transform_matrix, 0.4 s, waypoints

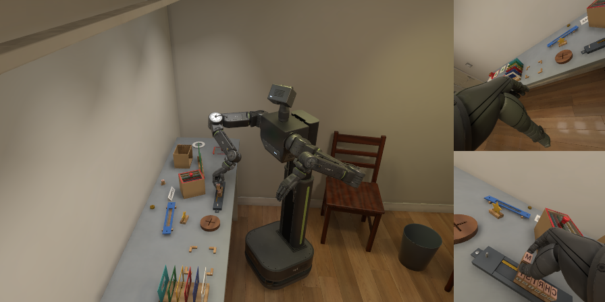R 485 1 959, 14 29 -95, 89 -47 -1, 8, tips 13 24 104, 13 53 106, 5 37 55, -8 35 49, -18 34 45. L 302 423 1127, 0 0 -100, -100 0 0, 81, tips 13 10 103, 18 -89 104, 3 -90 105, -11 -90 102, -24 -88 86. Base. Camera 1054 1402 2079, -36 -79 -50, -91 42 -2
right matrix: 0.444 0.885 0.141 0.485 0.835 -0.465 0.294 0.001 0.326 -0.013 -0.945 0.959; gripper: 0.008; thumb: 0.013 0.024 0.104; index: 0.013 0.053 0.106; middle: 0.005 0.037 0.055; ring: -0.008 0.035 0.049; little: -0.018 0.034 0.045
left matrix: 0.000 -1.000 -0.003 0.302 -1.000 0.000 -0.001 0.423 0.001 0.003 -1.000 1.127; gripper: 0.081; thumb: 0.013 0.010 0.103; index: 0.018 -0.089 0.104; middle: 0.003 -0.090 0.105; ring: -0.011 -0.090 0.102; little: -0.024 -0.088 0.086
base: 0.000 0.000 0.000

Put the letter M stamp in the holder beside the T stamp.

right matrix: 0.477 0.866 0.151 0.488 0.817 -0.500 0.288 0.010 0.324 -0.014 -0.946 0.936; gripper: 0.000; thumb: 0.013 0.027 0.103; index: 0.013 0.050 0.105; middle: 0.005 0.037 0.058; ring: -0.008 0.034 0.051; little: -0.018 0.034 0.046
left matrix: 0.000 -1.000 -0.002 0.302 -1.000 0.000 -0.002 0.422 0.002 0.002 -1.000 1.128
